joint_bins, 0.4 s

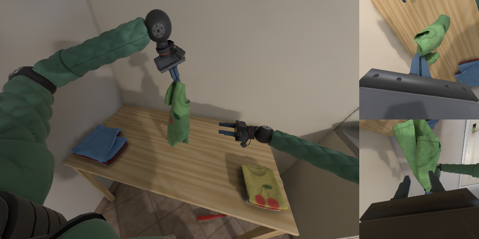R joints 60 57 -82 113 -12 33 -104, 664 -75 1076, 1 100 -4, -100 1 0, 48. L joints 90 53 -68 123 93 -91 -69, 669 170 1317, 23 -22 -95, -61 72 -32, 2. Torso joints 789. Base. Camera 146 21 1556, 73 19 -66, 25 -97 0

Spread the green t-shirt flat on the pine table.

128 128 128 128 128 128 128 111 128 123 127 120 138 115 78 0 128 128 128 128
